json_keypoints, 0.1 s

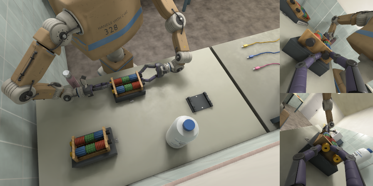R 188 -220 74, 51 86 0, 59 -35 73, 22, tips 0 -21 146, 0 17 148. L 287 -49 74, -50 -87 0, -59 34 73, 19, tips 0 16 146, 0 -19 146. Base. Camera 628 -444 882, -30 33 -90, 75 66 0
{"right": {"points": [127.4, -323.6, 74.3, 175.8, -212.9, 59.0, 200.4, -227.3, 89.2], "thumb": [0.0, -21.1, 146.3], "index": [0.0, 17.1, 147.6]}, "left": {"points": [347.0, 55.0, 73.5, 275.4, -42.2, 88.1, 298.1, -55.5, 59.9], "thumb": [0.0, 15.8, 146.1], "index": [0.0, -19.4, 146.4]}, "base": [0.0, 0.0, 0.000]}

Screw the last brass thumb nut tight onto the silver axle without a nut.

{"right": {"points": [127.4, -323.6, 74.5, 180.6, -215.7, 65.2, 195.5, -224.4, 83.3], "thumb": [0.0, -10.4, 142.9], "index": [0.0, 4.8, 142.1]}, "left": {"points": [347.2, 55.0, 73.6, 280.3, -44.9, 82.0, 293.6, -52.6, 65.7], "thumb": [0.0, 1.1, 139.5], "index": [0.0, 4.0, 136.6]}}
